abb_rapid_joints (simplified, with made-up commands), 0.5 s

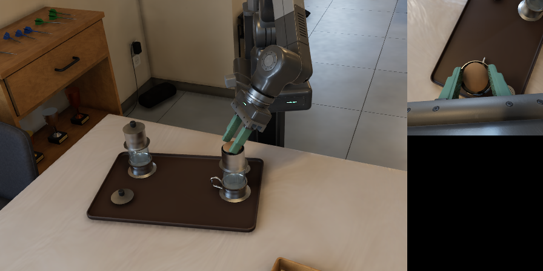R joints 0 40 91 -46 48 -76, 610 -160 168, 17 -53 -83, -95 -31 0, 41. Torso joints 413. Camera 1516 -164 822, -82 -6 -57, -1 100 -8
MoveAbsJ [-0.5,40.4,90.7,-46.2,47.7,-75.7], v10, fine, tool0;
g_MoveTo 41.3;
Set_torso [412.9];

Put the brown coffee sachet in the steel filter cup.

MoveAbsJ [-0.4,40.5,90.7,-46.2,47.6,-75.8], v10, fine, tool0;
g_MoveTo 58.3;
